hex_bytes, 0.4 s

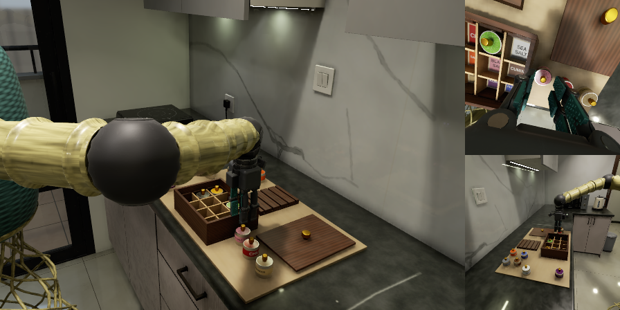R 46 544 875, 1 100 1, 52 0 -85, 36. Base. Camera 656, 1 39 92, 100 -3 0

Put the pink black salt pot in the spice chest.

7F3820826800800800AE7800800800
